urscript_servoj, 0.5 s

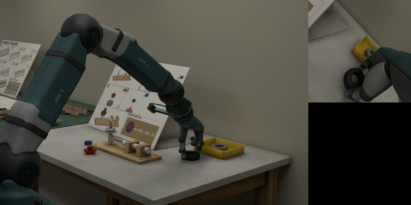R joints -7 26 98 18 0, 664 91 868, 0 0 -100, 99 13 0, 32, tips 15 13 124, 15 78 125, 6 44 70. Torso joints 477. Base. Camera -364 -1057 1314, 60 78 -18, 80 -61 2
servoj([-0.1255, 0.4607, 1.7151, 0.3213, -0.0031])
rq_move(169)
set_thumb([0.015, 0.013, 0.124])
set_index([0.015, 0.078, 0.125])
set_middle([0.006, 0.044, 0.070])
set_torso([0.477])
set_base([0.000, 0.000, 0.0000])

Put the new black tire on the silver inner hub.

servoj([-0.1413, 0.3882, 1.6740, 0.4338, -0.0043])
rq_move(211)
set_thumb([0.016, 0.027, 0.122])
set_index([0.016, 0.064, 0.123])
set_middle([0.006, 0.044, 0.064])
set_base([0.000, 0.000, -0.0004])
